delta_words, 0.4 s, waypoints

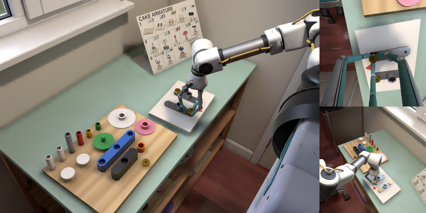R 186 781 810, 0 100 0, -34 0 94, 22, tips 0 -16 199, 14 10 199, -17 11 199. Base. Camera 830, 5 69 73, 100 -7 0

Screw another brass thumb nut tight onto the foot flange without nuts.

R left 2 down 1 away 2 cw 61 close 15t500508497i482495494m518491494 B500500500
